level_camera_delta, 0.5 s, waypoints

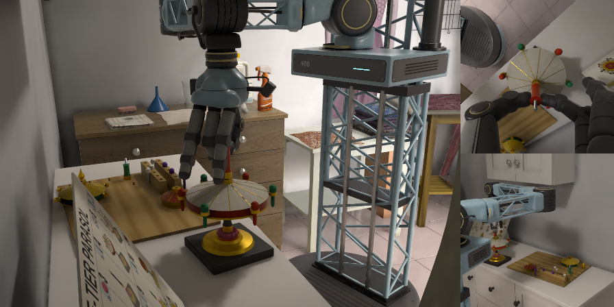R -18 273 848, 0 100 0, -38 0 -93, 11, tips 0 -21 158, 30 94 176, 0 14 159, -30 108 170. Base. Camera 1283, -1 30 95, 100 2 0

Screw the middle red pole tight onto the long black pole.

R499500500500594500489t500505498i500500500m500494497r500500500 B500500500
